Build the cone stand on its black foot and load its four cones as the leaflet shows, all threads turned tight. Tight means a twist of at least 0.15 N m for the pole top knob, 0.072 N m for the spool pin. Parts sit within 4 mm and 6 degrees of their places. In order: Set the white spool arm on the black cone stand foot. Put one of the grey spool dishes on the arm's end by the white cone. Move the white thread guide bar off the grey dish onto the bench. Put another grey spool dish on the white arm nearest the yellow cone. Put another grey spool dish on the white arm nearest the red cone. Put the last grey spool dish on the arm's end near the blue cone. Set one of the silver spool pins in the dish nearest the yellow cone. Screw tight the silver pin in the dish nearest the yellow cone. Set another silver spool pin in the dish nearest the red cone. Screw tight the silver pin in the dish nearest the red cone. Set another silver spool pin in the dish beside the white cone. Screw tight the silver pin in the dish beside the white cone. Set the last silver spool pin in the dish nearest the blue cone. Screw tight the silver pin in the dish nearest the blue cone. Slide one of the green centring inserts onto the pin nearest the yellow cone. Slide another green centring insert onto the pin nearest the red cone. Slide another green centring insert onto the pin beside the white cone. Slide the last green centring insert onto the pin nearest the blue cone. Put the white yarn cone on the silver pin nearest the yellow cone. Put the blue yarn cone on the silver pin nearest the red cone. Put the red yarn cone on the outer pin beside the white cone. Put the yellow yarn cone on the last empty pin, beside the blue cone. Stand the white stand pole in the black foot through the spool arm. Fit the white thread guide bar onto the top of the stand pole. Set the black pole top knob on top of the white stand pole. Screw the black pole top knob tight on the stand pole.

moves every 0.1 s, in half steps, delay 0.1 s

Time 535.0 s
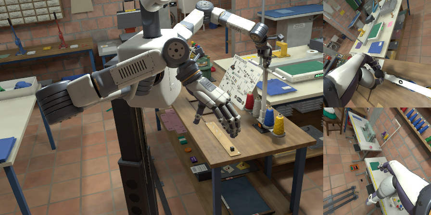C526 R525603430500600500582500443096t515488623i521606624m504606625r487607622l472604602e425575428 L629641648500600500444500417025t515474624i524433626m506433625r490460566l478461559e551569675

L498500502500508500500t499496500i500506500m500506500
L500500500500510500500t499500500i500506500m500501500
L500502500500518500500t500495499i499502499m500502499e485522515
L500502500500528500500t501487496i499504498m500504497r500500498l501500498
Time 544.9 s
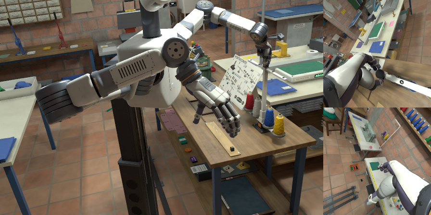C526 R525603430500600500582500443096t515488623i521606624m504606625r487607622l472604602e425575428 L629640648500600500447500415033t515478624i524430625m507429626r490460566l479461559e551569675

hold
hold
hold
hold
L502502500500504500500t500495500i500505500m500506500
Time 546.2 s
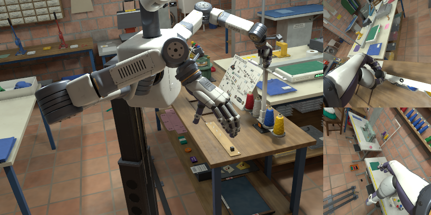C526 R525603430500600500582500443096t515488623i521606624m504606625r487607622l472604602e425575428 L629641648500600500436500423022t516473624i524437625m506436625r490460566l479461559e548572678

L498502502498564500500t502469488i498514495m499515493l501499497
L498504502500550500500t501471489r500500497l501499497
Lm500515493r500500497
Ll500500498
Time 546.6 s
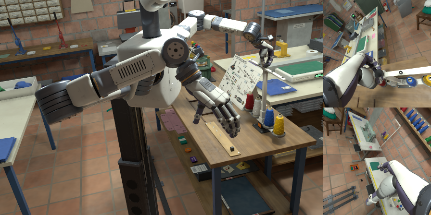C526 R525603431500600500582500443096t515488623i521606624m504606625r487607622l472604602e425575428 L629641648500600500415500447018t516471624i524437625m505437625r490460563l479460556e540582683

Lr500500497l500500498
L502502498
Lt500471489r499499497l500499498
hold
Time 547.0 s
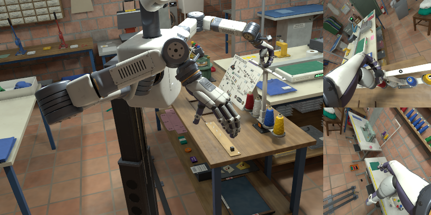C526 R525603430500600500582500443096t515488623i521606624m504606625r487607622l472604602e425575428 L629641648500600500414500448019t516471624i524437625m506437625r491460559l479460553e540582683

L500504502500518500500
L500504500500552500500r500499498l500499499
L500502500500562500500
L500502502500540498500
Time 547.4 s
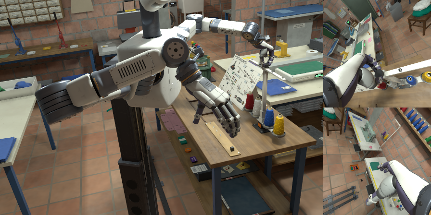C526 R525603430500600500582500443096t515488623i521606624m504606625r487607622l472604602e425575428 L629641648500600500406500467019t516471624i524437625m506437625r490458557l478459552e535593686

hold
hold
hold
L502504500500536502500e486524503
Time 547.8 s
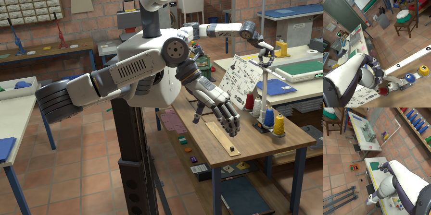C526 R525603430500600500582500443096t515488623i521606624m504606625r487607622l472604602e425575428 L629641648501600500403501477019t516471624i524437625m506437625r490458556l478458551e534596686

L500502500498566502500t499472489r500499500
L500502502498556498500
L500502502500528498500
hold
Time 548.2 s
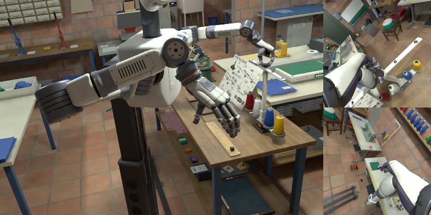C526 R525603430500600500582500443096t515488623i521606624m504606625r487607622l472604602e425575429 L629641648500600500400500506019t518471624i524437625m506437625r490458556l478458551e531601686

L502502498500502500500t496472489i498515495m499514494
hold
hold
L500502500500536500500t495472489
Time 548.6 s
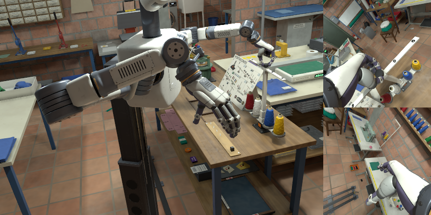C526 R525603430500600500582500443096t515488623i521606624m504606625r487607622l472604602e425575429 L629641648500600500400500508018t518471624i525437625m505438625r490457556l478458551e531602686

L500502500500564500500
L502502500500558500500
Lt493472489
L500502498500508500500
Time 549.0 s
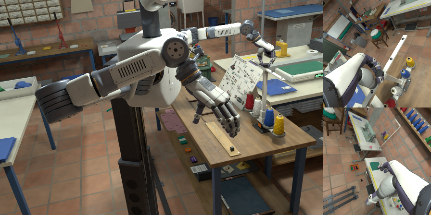C526 R525603431500600500582500443096t515488623i521606624m504606625r487607622l472604602e425575429 L630641648500600500407500538018t520471624i525437625m505439625r490457556l478458551e531602686

hold
Lt491471489
Lt493473489i497514495
Lt495487496i498507498m501506497
Lt500501500i500499500m500499500
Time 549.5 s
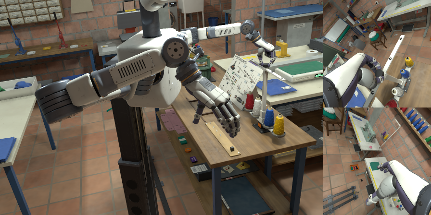C526 R525603430500600500582500443096t515488623i521606624m504606625r487607622l472604602e425575429 L629641648500600500408501538018t520471624i524437625m505439625r490457556l478458551e531602686

Lt500502500i500498500m500498500
Lt499504500i501496500m500495500
Lt497511500i500489500m500486500r500501502l500501502
Lt496522499i499478499m501477499r500503503l500502503
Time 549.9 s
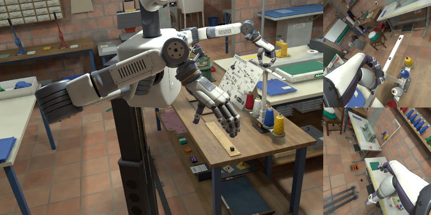C526 R525603430500600500582500443096t515488623i521606624m504606625r487607622l472604602e425575428 L629641648500600500408500539029t519476624i525432625m505433625r490458557l478458552e531602686

Lt496516500i499483500m501481500r500502506l501502506
Lt497509500i499491500m501490500r500501504l500501504
Lt498501500m501499500r500500503l500500503
Lr500500502l500500502
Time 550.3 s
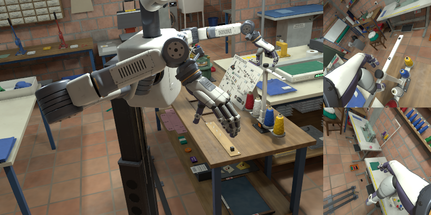C526 R525603430500600500582500443096t515488623i521606624m504606625r487607622l472604602e425575429 L629641648500600500408500539061t515492624i524415625m506415625r490460562l478460557e531602686

Lt500499500r500500502
Lr500500502
L500484500r500500502l501500501
L500462500r500500502
L493434497500498500500
L483418495500496500500
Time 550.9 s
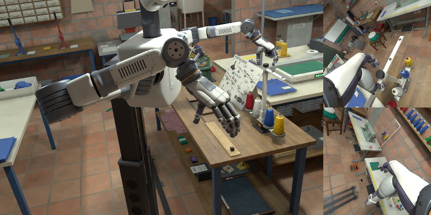C526 R525603430500600500582500443096t515488623i521606624m504606625r487607622l472604602e425575429 L629637648500600500408500539060t515491624i524415625m506416625r490460565l479460559e532601686

L453428488500488500500e486526501
L419458481500478500500e465564498
L392486478500470502500
L384498477500468500500l500501501
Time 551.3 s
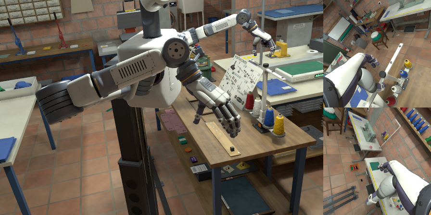C526 R525603430500600500582500443096t515488623i521606624m504606625r487607622l472604602e425575428 L619625645500600500404501529060t515491624i524415625m506416625r490460566l479460559e526611686

L388504476500470502500
L396512475500472502500
L412518478500476502500
L434522484500482502500
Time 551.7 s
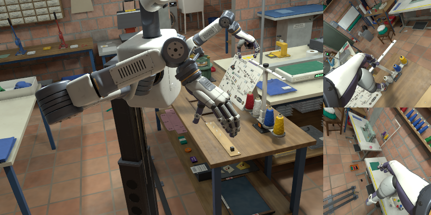C526 R525603430500600500582500443096t515488623i521606624m504606625r487607622l472604602e425575428 L597626641501600500400501509060t515491624i524415625m506416625r490460566l479461560e516626682

L460518491500488502500
hold
L498504498
hold
